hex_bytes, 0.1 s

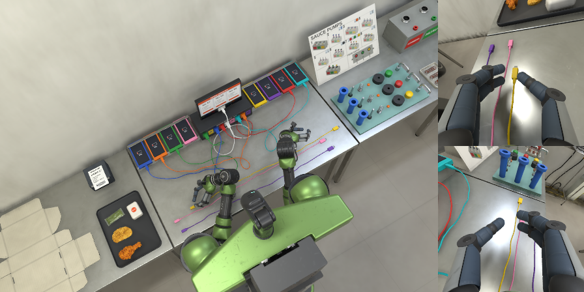R 259 1719 886, 71 51 49, 68 -30 -67, 20, tips 0 -19 146, 12 18 146, -12 18 146. L -289 1806 565, -62 51 -59, -51 31 80, 20, tips 0 19 145, 12 -18 146, -12 -17 146. Base. Camera 2608, -9 90 43, 100 10 0

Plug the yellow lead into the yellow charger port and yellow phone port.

83685990F7A57E285FD86800800800800800800800800800800800800800800800D7C800800800800800800800800800800800800
